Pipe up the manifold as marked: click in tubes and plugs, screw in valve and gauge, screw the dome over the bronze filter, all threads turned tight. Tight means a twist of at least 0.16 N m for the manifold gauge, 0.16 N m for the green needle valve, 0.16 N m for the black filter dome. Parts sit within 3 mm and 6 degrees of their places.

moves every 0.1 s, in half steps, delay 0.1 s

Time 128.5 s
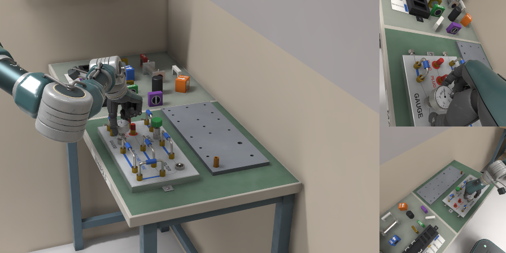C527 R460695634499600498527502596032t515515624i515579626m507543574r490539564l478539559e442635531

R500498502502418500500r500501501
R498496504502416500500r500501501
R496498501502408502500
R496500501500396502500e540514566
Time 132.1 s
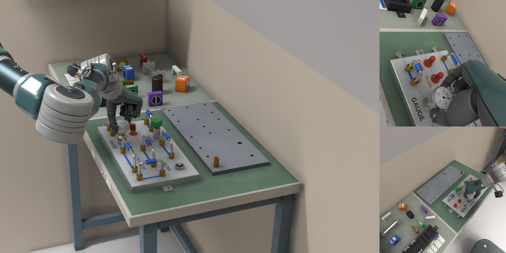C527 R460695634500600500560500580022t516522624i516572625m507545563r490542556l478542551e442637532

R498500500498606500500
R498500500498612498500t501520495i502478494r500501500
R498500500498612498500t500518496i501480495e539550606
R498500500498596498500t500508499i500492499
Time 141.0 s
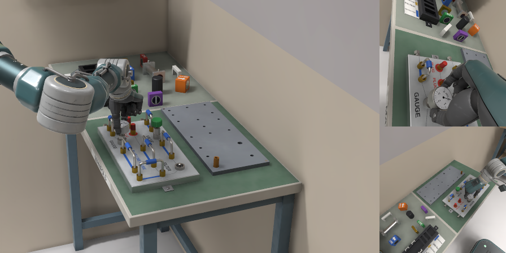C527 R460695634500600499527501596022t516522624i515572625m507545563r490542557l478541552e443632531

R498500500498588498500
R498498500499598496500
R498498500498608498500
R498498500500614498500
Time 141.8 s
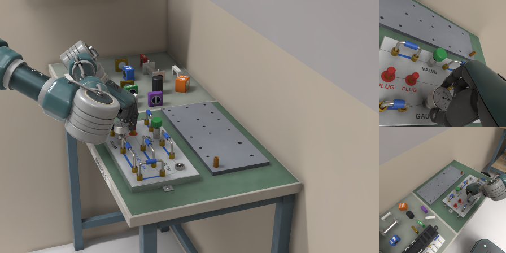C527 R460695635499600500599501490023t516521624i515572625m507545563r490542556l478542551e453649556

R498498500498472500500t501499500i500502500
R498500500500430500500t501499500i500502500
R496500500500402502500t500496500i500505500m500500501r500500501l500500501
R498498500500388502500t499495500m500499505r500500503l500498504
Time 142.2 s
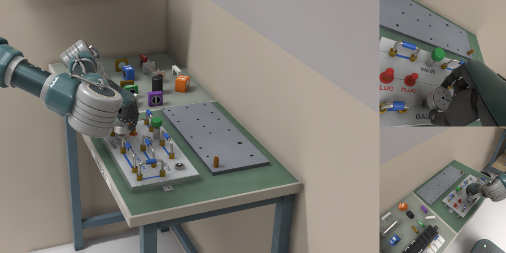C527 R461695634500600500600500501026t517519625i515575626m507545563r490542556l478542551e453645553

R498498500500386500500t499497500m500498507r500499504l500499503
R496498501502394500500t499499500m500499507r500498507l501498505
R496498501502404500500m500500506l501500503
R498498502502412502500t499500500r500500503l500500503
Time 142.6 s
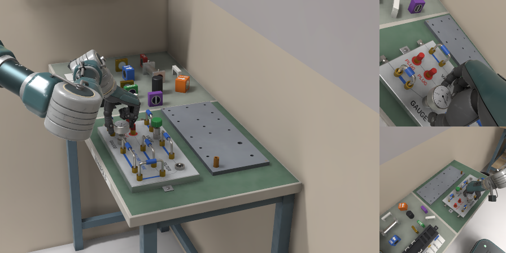C527 R460695634500600498570502571031t516515625i515579626m507543570r490541561l478540555e445636535

R500498502504418502500r500500502l500500502e495468489
R500498502504422500500r500500502
R500498500502424500500
R498498502502422500500l501500501
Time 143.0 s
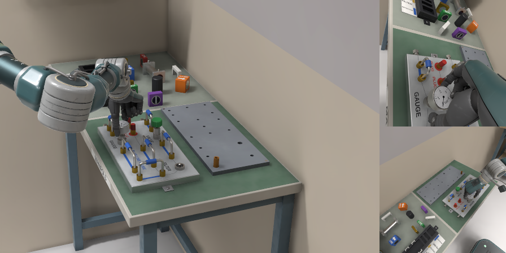C527 R460695634500600499517501598032t515514625i515579626m507543574r490540565l478540558e443630532

R498496504502420500500m500500501
R496498501502412502500
R496500501500398502500l500499501
R498500502500390502500
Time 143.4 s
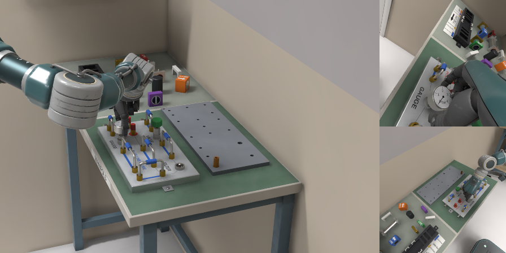C527 R461695634500600499460501592032t515514625i515579626m507543574r490540566l479540559e448632538

R498498504500386500500
R496498501500398500500t500505500i500495500
R496498501500420502500
R498498500500450502500t500505500i500495500e516500546
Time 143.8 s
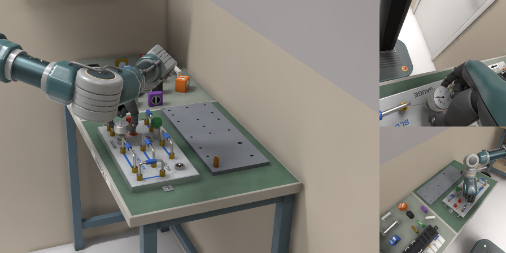C527 R461695634500600500407500538030t515516625i515577626m507543575r490540566l479539560e456635555

R498498500500476500500t500505500i500495500
R498500500i500499500
Rt500501500i500497500
Rt500509498i501489498m500500498r500500499l500501499
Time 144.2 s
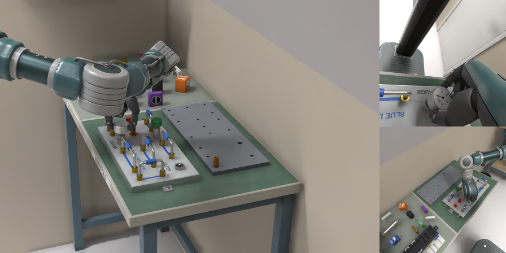C527 R460695634499600500401499515024t515520625i515574626m507543575r490540566l479539560e458635560

R498500500498514500500t501518496i502479495m500500497r500500497l501500497
R498500500498534498500t502524493i503474492m500500497l501500497
R498500500500562498500m500500497r500500497l501500497
R498500500500590498500t503525493i504474492m500500497r500500497l501500497e471492426
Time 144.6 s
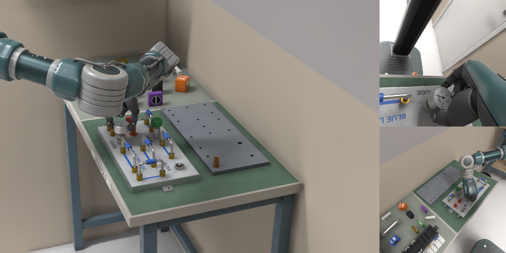C527 R460695634500600499403500526021t514522624i514572625m507543572r490540563l479539557e457635558

R498500500500608498500m500500497
R498500500500614498500t503524493m500500497r500500497l500500498
R500500500500606498500
R500500500500594498500m500500497r499500497l500501498e467480445
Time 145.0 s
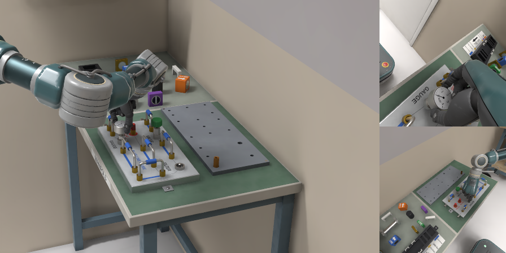C527 R460695634500600499444501583021t515522624i514572625m507544568r491540560l479539554e450634541

R500500500500586498500
R498500500500582498500t502524493m500500497r500501498l500501498
R498500500498580498500
R498500500498578500500
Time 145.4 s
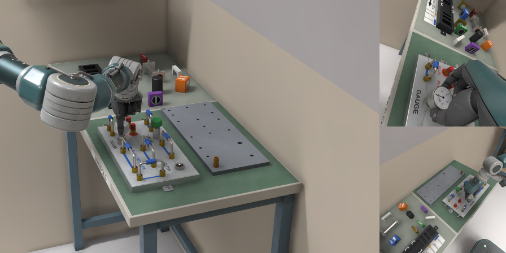C527 R460695634500600499504501600021t516522624i514572625m507544565r490540557l479540552e444631532

R498500500498582500500t501524493m500501499r499501499l500501499
R498500500498586498500
R498500500498590498500
R498500500498600498500m500501500r500502500
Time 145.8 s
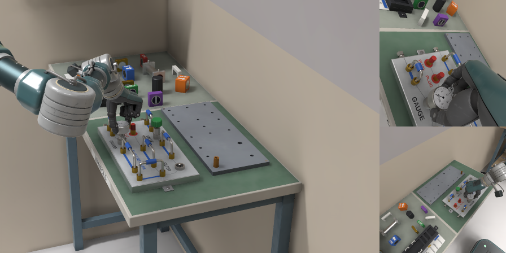C527 R460695634499600499558501581021t516522624i514572625m507544563r490541556l478541551e443634533

R500498500498610498500
R500498500498614498500
R498498500498606498500t500516496i503483496
R498498500498586498500t500504499i501496499r500499500e524536586
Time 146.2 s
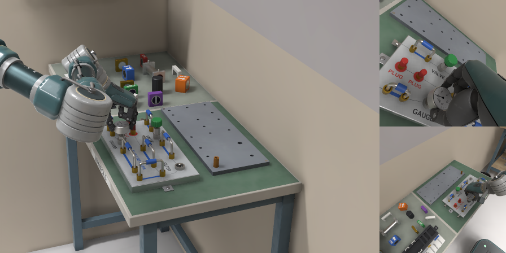C527 R460695635499600500598501519022t516522624i514572625m507545563r490543556l478541551e451644548

R498498500498554500500t501500500i500501500e519502555
R498498500498504500500t501500500i499502500e511474507
R498498498498458500500t501499500i499502500e497462459
R498498498500420502500t501499500i500503500
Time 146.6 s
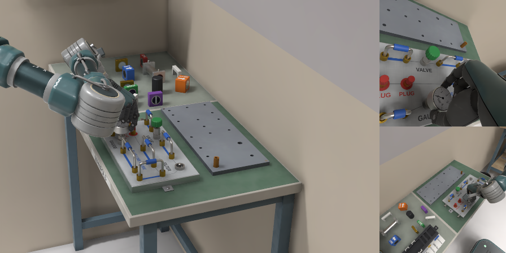C527 R461695635500600500598500481025t515519624i514574625m507545563r490542556l478541551e455646559

R498500500500396502500t499495500i500505500m500499503r500499502l500499501
R496500501500386500500t499495500m500499506r500499504l500499503
R496500501502388500500t499497500m500500506l501498506
R496498501502398502500i501500500m500500506r500499506
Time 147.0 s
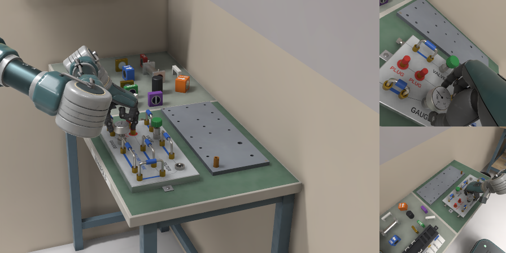C527 R461695634500600498589501546031t515515624i514578625m507544566r490541558l478540552e448638541

R498496502502406502500i501500500m500499505
R498498502502414500500r500499504l500500502
R500498502504420500500m499500502r500500502l500500502
R500498500504422500500r500500502
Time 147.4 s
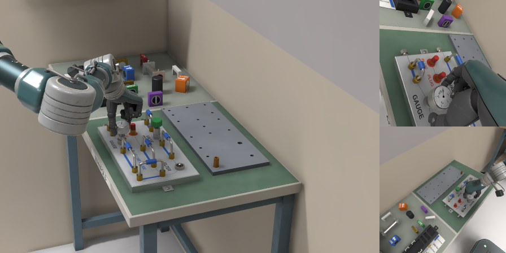C527 R460695634500600498540502592032t515514624i515579625m507543573r490540564l479539557e443632532

R500498500502424500500m500500501l500500502
R498498502502422500500
R496498503502418502500
R496498503500408502500
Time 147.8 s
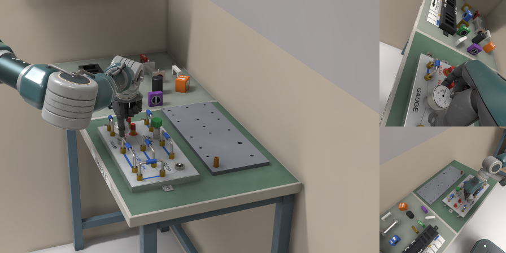C527 R461695634500600499486501599032t515514624i515579625m506544574r490540566l478539560e445630534

R496498501500396502500
R498498502502388502500
R498500502502388500500t500502500i500499500e541508588
R496498501500404500500t500505500i500495500
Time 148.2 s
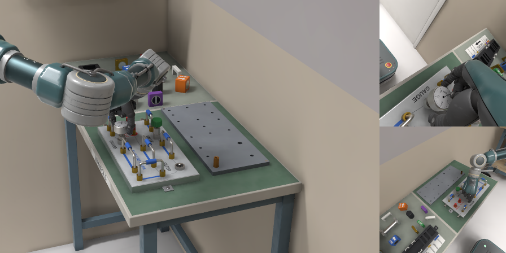C527 R461695634500600499424500565032t515514624i515579625m506544574r490540566l478539560e453634547

R496498501498428500500t500505500
R498500500498458500500t500505500i500495500
R498500500500482500500t500504500i500495500
Rt500504500i499500500
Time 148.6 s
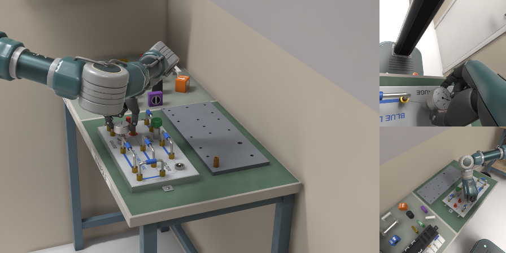C527 R460695635500600500401500517025t515519624i515574625m506544574r490540566l478539560e458635560

Rt500502499i500497499
R498500500498502498500t501512498i502488498m500500498r500500498l501500498
R498500500498520498500t501520495i503479495m500500497r500500497
R498498500500542500500t502523494i503476494m500500497r500500497l501500497
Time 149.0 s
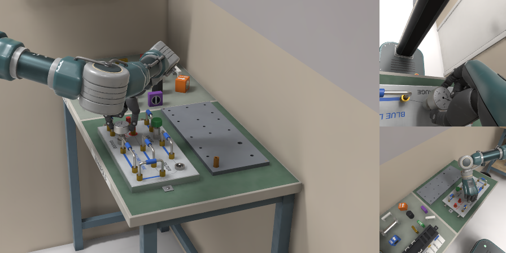C527 R460695634500600500401500516023t515521624i515573625m506544574r490540566l479539559e458635560

R498498500500572500500t503524493i503476493m500500497r500500497e477496439
R498500500500596498500m500500497r500500497l501500497
R498500500500610498500m500500497r500500497
R498498500500612498500t503523494m500500497r500500497l500500498e456482416
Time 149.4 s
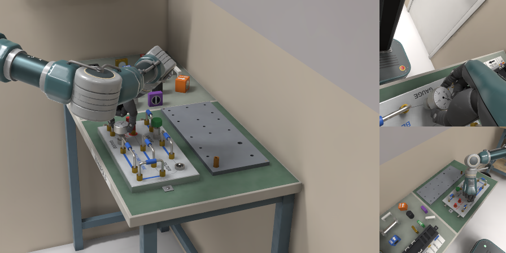C527 R460695634500600499419500559021t514522624i516572625m506544569r490540562l479539556e454634549

R498498500500604498500m500500497r500500497l500500498
R498500500500592498500
R498500500500584498500t504523494m500500497r500501498l500501498
R498500500498580498500
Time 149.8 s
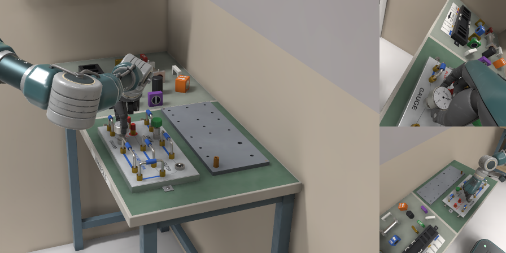C527 R460695634500600499480501598021t514523624i516573625m507544566r491540559l479539553e446631535

R498500500498578500500
R498500500500576500500m500501499r499501499l500501499
R498500500500580498500
R498500500498586498500
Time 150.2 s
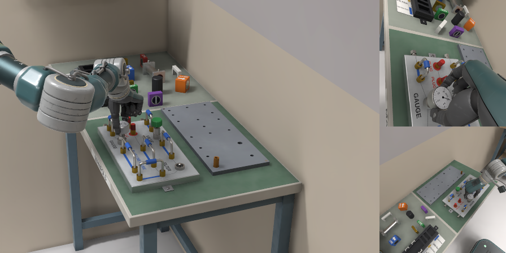C527 R460695634499600499534501594021t516523624i516573625m507544563r490541557l479540552e443631531

R498498502498594498500r500502499l500501499
R498498502498602498500
R498498502498610498500
R500498502498614498500
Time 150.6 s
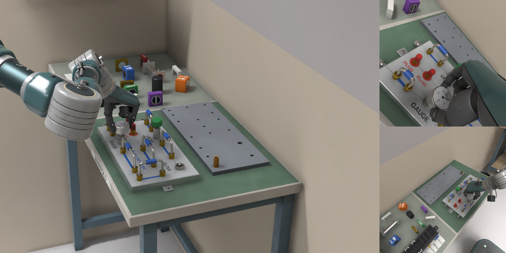C527 R460695634499600500585501553021t516522624i516572625m507545563r490543556l478542551e447638538

R500498500498604498500t501513497i501486497e534544601
R498498500498582498500t500502500i500499500
R498498500498544500500t501500500i500501500e518494547
R498498500498494500500t501500500i500502500
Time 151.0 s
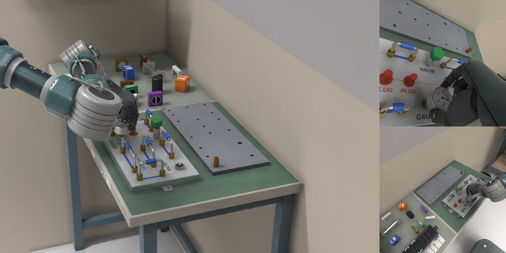C527 R460695634500600500599500484023t516520625i516572625m507545563r490543556l478542550e453648557

R498498500498448500500t501499500i500502500e494460451
R498500500500414502500t500499500i500503500
R498500500500394502500t499494499i500505500m500499504r500499502l500500502
R496500500500386502500t498494499m500500506r500498506l500499503
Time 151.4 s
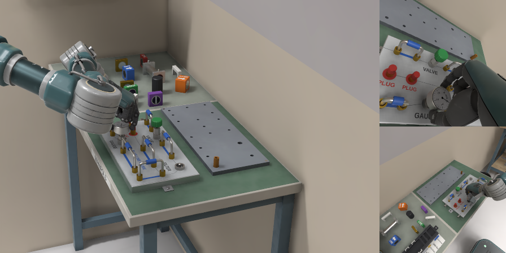C527 R461695634500600499599500511027t517518625i516575625m507545563r490543556l478542550e453641550

R496498501502390500500t499497500i500502500m500500506r500499505l501498506
R498498502502400500500i499500500m500500506l500499503
R498498502502408502500m500499505r500500502l501498503
R498498502502414502500t500501500r500500502l501499503
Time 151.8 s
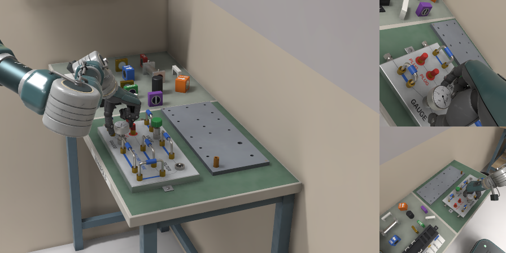C527 R460695634500600498564502577033t515514624i516579625m507544570r490541561l478540556e444634534

R500498502504420500500r500500502l501499503
R500498502504424500500m500500501r500500502
R500498502502424500500r500500502l500500501
R498498502502420500500l500500501
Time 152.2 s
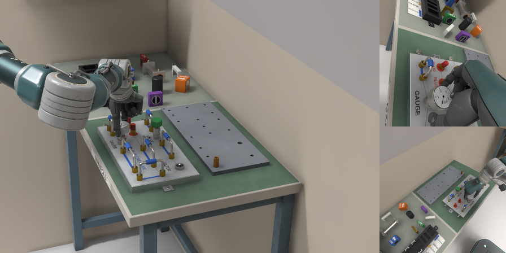C527 R460695634500600499511501599032t515514624i515579625m506543574r490541564l479539559e444629532

R498496504502416502500r500499501
R496498501500406502500r500499501
R496498501500394500500
R496498503502388500500
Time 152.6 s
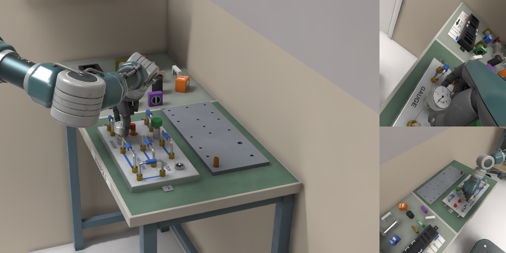C527 R461695634500600499452501588032t515515624i515579625m506543574r490541566l479539559e449632540

R496498503500390502500t499503500i500497500e541508590
R498500502500408502500t499505500i500495500
R498500500500432500500t500505500i500495500
R498500498498464500500t500504500i500495500
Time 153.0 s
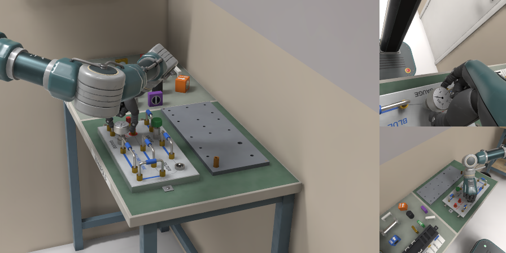C527 R460695635500600500405500531028t515517624i515576625m506543574r490540566l479539560e457634556

Rt500504500i500495500
Rt500503500
R498500500500500498500t501511498i502487498m500500498r500500498l500501498
Rt502520495i503478494m500500497r500500497l501500497
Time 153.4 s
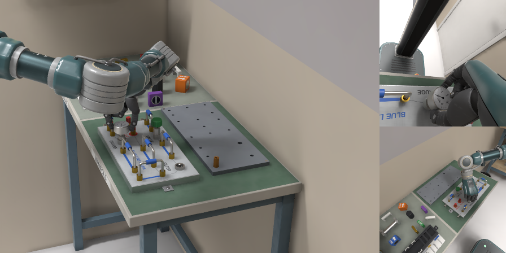C527 R460695634499600499401500516023t515520625i514574626m507543574r490540566l479539560e458634560

R498498502500500500500t502523494i503476493m500500497r500500497l501500497
Rt502524493i504474492m500500497r500500497l501500497
R498498502500504500500m500500497r500500497
R498498500500522498500m500500497r500500497l500500498
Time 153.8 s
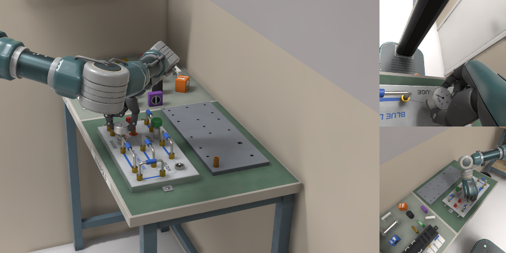C527 R460695634499600499401500516021t515522624i515572625m507543571r490540562l479539556e458634560

R498498500500546498500m500500497r500500497l500500498
R498500500500576498500e476492435
R498500500498600498500m500500497r500501498l500501498
R498500500498612498500
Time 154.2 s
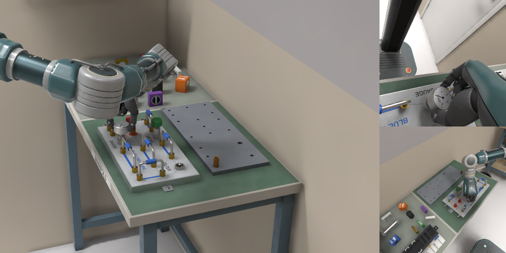C527 R460695634500600499411500545021t514522624i516572626m507543567r491540559l479539553e455634553

R498500500500612498500
R498498500502602498500t505524493m500501498r499501499l500501499e460480433
R500500500500590498500
R500500500500584500500
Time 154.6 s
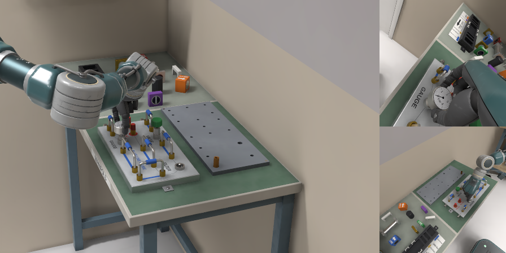C527 R460695634500600499467501595021t514522624i516572626m507544564r490541557l479540552e447631537

R498500500500580500500m500501499r500501499l500501499
R496500500498576498500
R496500500498578498500
R498500500498582498500
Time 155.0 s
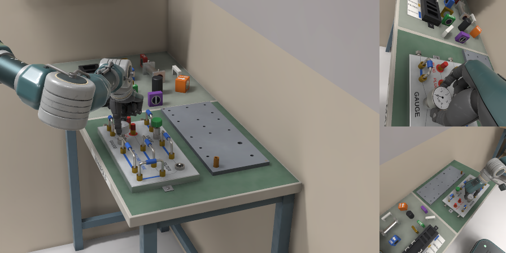C527 R460695634499600499524501597021t515522624i516572626m507545563r490542556l478542551e443630532

R498498500498586498500
R500498500498596498500t507524494i501474492r500501500
R500498500498606498500
R500498500500594498500t511524493
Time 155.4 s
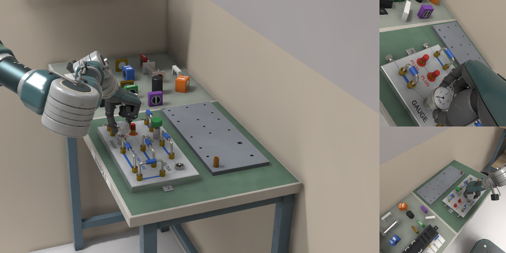C527 R460695635499600499575501566021t510523624i518572626m507545562r490543556l478542551e445636536

R494498503500468500500
Rt515525493i503478493
hold
Rt504523493
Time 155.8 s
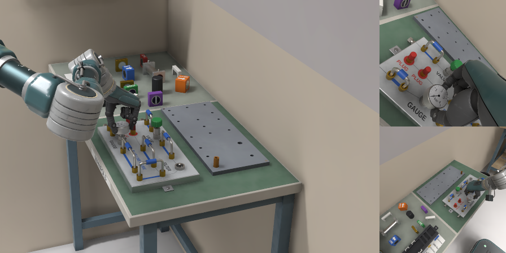C527 R462695633500600499581501558020t517523624i514570625m507545562r490543556l478542551e445637536

hold
R488498513502500502500
R488498513502506502500
R488498513502512500500e507502511
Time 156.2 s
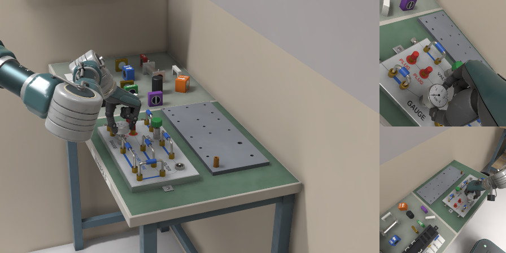C527 R462695633500600499580501560020t517523624i514570625m507545562r490543556l478542551e446637536

R488498513502516500500e508502513
R488498513502514500500
hold
hold
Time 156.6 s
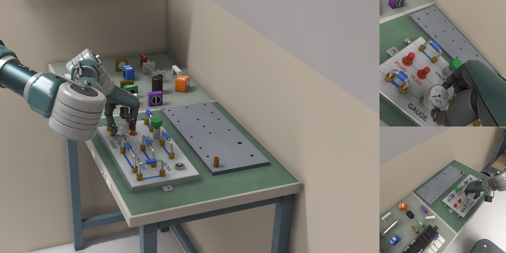C527 R461695633501600499587500550020t513523624i514570625m507545562r490543556l478542551e447638539

R491498511502504502500
R491498511502512502500
R490498513502518502500
R491498511500516500500
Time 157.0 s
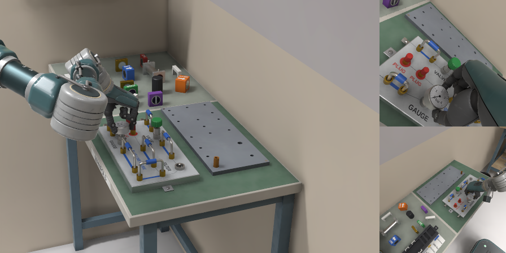C527 R461695633500600499589500545020t512523624i514570625m507545562r490543556l478542551e448639540

R491498511500510500500t512524493
hold
hold
Rt511518496i502483496
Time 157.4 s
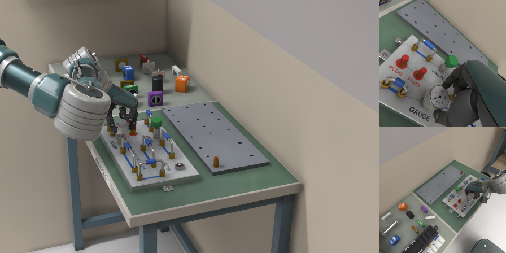C527 R461695633501600499593500537020t510523623i515570625m507545562r490543556l478542551e449640543

R491496511t504506499i501494499
R491494511t500499500i500501500
R493490509t501499500i500501500
R501472504t501499500i500501500
R517458496t501499500i500501500
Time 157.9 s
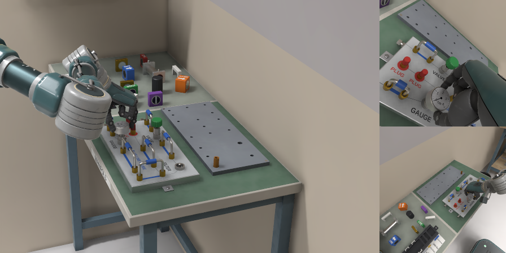C527 R461694634500600499593500537024t509520624i515574625m507545562r490543556l478542551e449640543

R549464480t501496500i500504500m500499502r500499501l500499501
R577480467t503494500i500505500m500499506r500500503
R592492461t504496501r500499504l500499504e479472461
R593496463t504498501m500500506l501497505
